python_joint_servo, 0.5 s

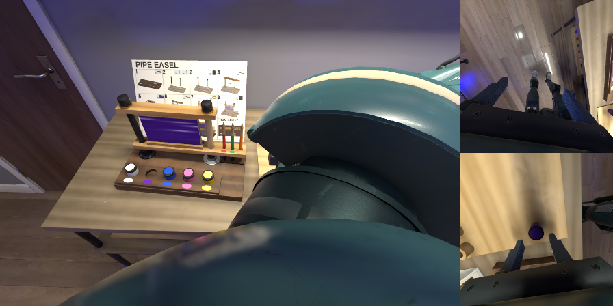R joints 79 122 -120 134 -115 58 -14, 147 -438 90, 0 1 -100, -54 84 1, 50. L joints 104 50 -87 119 -75 98 -110, 376 180 337, 0 0 -100, 0 -100 0, 110. Torso joints 507. Base. Head -56 48. Camera 73 -65 593, 37 -55 -74, -83 -56 0
right.servo_j([1.371, 2.122, -2.087, 2.346, -2.009, 1.019, -0.250])
right.gripper.move(0.050)
left.servo_j([1.823, 0.868, -1.511, 2.073, -1.304, 1.711, -1.911])
left.gripper.move(0.110)
torso.move(0.507)
base.move(0.000, 0.000, 0.000)
head.move(-0.976, 0.840)

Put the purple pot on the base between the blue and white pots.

right.servo_j([1.369, 2.112, -2.108, 2.333, -2.023, 1.002, -0.243])
